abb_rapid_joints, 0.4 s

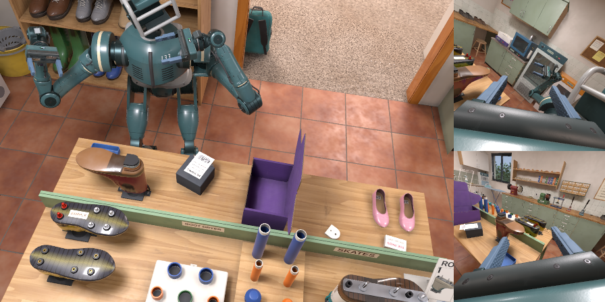R joints 34 47 59 137 -85 104 -11, 299 -365 359, 92 38 -10, 39 -83 40, 87. L joints 81 37 -10 133 -78 71 48, 264 68 454, 27 -96 -10, -91 -28 30, 87. Torso joints 252. Base. Camera 1430 242 1456, -58 5 -81, 1 100 5
T_ROB_R: MoveAbsJ [33.5,46.8,59.2,137.2,-84.9,104.4,-11.1], vmax, fine, tool0;
T_ROB_R: g_MoveTo 86.9;
T_ROB_L: MoveAbsJ [80.9,37.3,-9.6,133.3,-78.5,71.3,47.6], vmax, fine, tool0;
T_ROB_L: g_MoveTo 86.9;
Set_torso [252.1];
Set_base [0.0,0.0,0.0];

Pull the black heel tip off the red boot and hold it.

T_ROB_R: MoveAbsJ [36.2,61.1,31.1,142.7,-99.8,93.1,12.4], vmax, fine, tool0;
T_ROB_R: g_MoveTo 78.0;
T_ROB_L: MoveAbsJ [83.2,41.1,-16.4,131.0,-81.1,77.9,48.8], vmax, fine, tool0;
T_ROB_L: g_MoveTo 72.0;
Set_base [0.2,-0.1,0.0];
